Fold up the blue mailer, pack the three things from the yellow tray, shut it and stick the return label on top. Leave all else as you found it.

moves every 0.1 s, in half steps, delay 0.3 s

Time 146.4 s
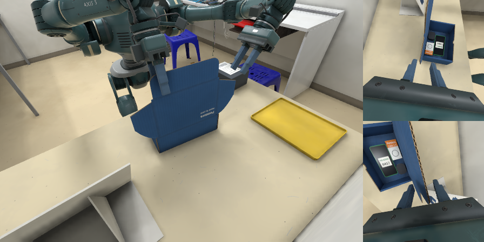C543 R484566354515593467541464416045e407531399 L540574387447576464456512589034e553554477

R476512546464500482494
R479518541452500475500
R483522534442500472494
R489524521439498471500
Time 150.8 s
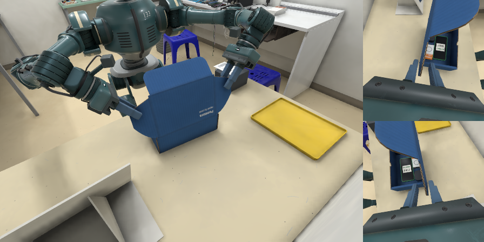C543 R464584353563576517544483412024e375566390 L529586384448576460456516588028e556560480

R500500500500500500494 L500500500500500500494
hold
R498500499500500500494 L500500500500500500494
hold
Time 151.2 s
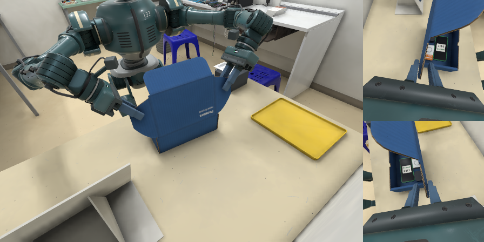C543 R465585353563576517544483412020e375567390 L528587383448576460456516588020e555561479

R500500500500500500496 L500500500500500500496
hold
R500500500500500500497 L502500501500500500497
hold
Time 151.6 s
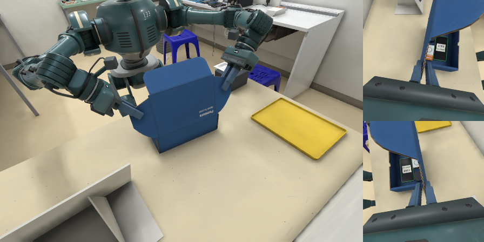C543 R465585353563576517544483412008e375567390 L528587383448576460456516588008e555561479

L499500502
hold
hold
R498502504503512499504 L498502504499488502504
R497502510504526497500 L495502509498474504500
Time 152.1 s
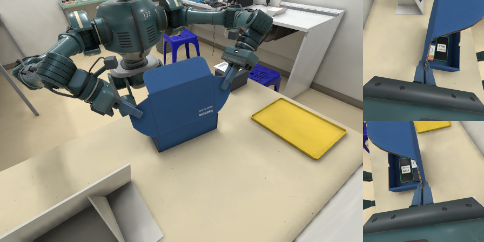C543 R465584353563575517544483412003e375567390 L528587383448575460456517588003e555561479

R494504515504542493500 L492504512497458505500
R495506518505554491500 L488506514498446508500
R498506521506558492500 L485506515497442510500e521484556
R500506522506558492500e457490514 L485506512497442510500
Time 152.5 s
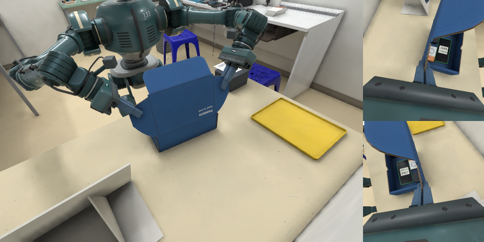C543 R465585354567574509530483406003e371568390 L527587384453574452444517581003e558562483

R502506521508558493500 L481506510499442511500
R505506521508556493500 L480508508499442511500
R510508521508556493500 L478508507499442511500
R512508520508558493500 L478508504501442512500
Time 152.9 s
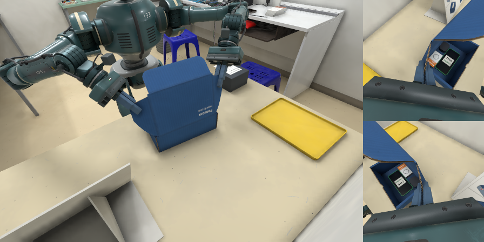C543 R464585358570569479485485402003e358569394 L525588387474569432414516548003e562559495

R513508518508558493500 L478508500501442512500
R516508517508556493500 L477508497499444511500
R516510517506554489500 L474510498494444511500
R517512520502554488500 L472512497491446509500
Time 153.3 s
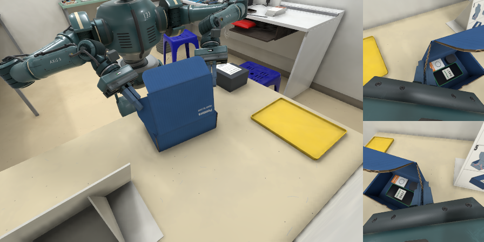C543 R465586362558565451443490419003e359568394 L521588389503565424401510504003e562556494

R515514519496550487500 L473514500486452506500
R511518522490540484500 L473518504480460503500
R504524522481522481500 L475524510475478496500
R500528522473508482500e507526504 L477528513472494490500
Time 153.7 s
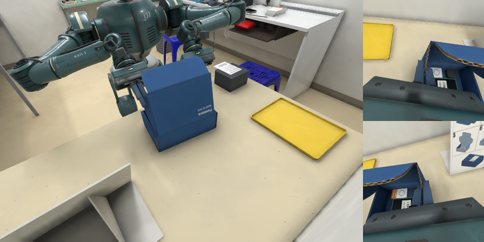C543 R468587366539559430413499451003e372569390 L517589389533559426408502461003e556556481

R498530521470502484500 L480532517469500486500
R499528520472498485500 L481532515471502487500
R502524519477498488500e496520503 L483526511476502490500e490528488
R504516513483498494500e503522504 L486520506483502494519
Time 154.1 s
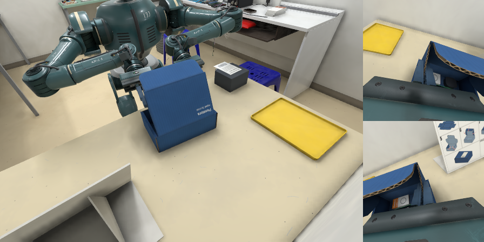C543 R467591370533539414406505466003e379575390 L514593392548539422416495446003e552561474

R506508510492496498500e503518504 L490514502493502496500
R506504505497496501500e500506500
Re503496499 L498502499
R503500499 L495500504505502503500
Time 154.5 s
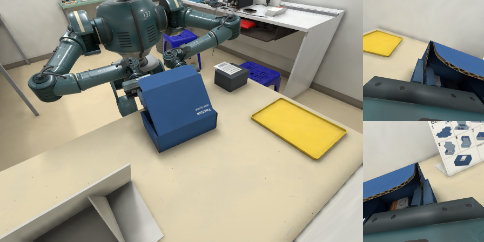C543 R466595373535521409406508466003e378581391 L511597395551521416416492447010e550568472

L477496535521500511500
L468490567541502517500e505476507
Re503500499 L508478567556516504500e539448556
L559468551564532493500e561428608
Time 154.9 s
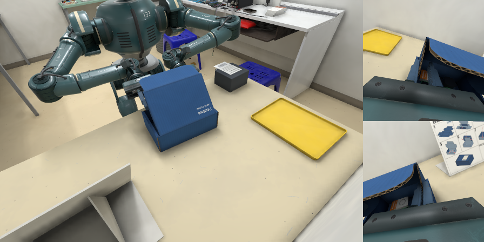C543 R466595374537521409407508464003e378581391 L510598396550525417415492447022e550568471

L579456539567542487500
L569446531566548485500
L540434514560556479500
L513428497554566474500
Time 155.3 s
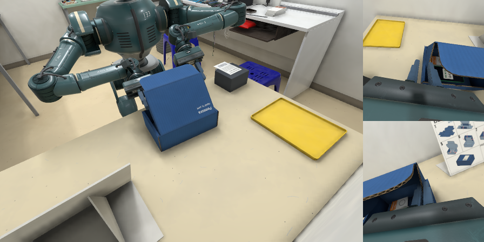C543 R467595374537521410407508464003e378581391 L516593409538559429408512462022e558558483

L494426486551570470500
L481430479550568469500
L457448469540558475500
L434468457529546483536
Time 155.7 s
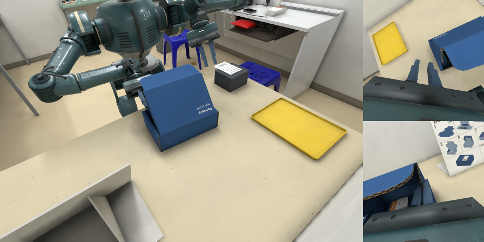C543 R467595374537521409407508464003e378581391 L523578411522582447407535515022e561546496

L417488448517534489500e438470419
L407502445511526492500
L405508444508524493500
L405508444508524493500
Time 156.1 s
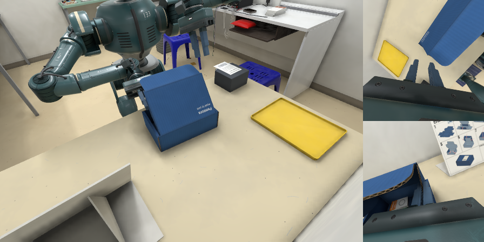C543 R467595374537521409407508464003e378581391 L512567403518591462429538559031e551536482

L405508444508524493500
L403508443507524495500e410494438
L403508443507522495500
L412506448507522495500
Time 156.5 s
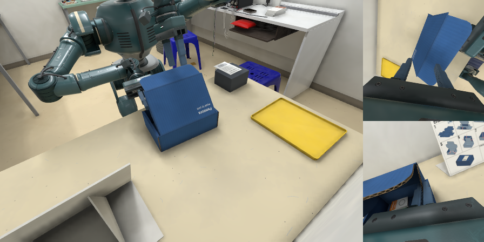C543 R467595374537521409407508464003e378581391 L490569391517593466443537574058e535533464

L447504468505514496500
L483500489
hold
hold
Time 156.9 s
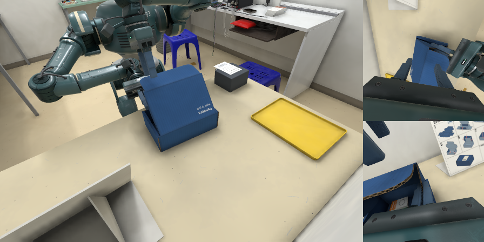C543 R466595374537521409407508464003e378581391 L470571380515594470458534584058e514533452

hold
hold
L506514510500498500500
L509526518500496500500
L506526514
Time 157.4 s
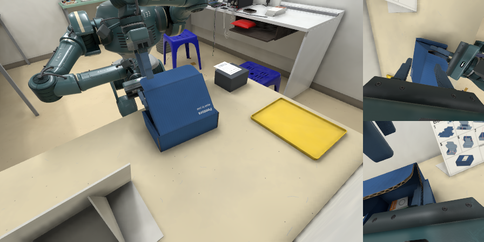C543 R466595374536521409407508464003e378581391 L470570379516594469459534584058e511533451

R500500500500500500519 L502520505
L499512502
hold
L500500500
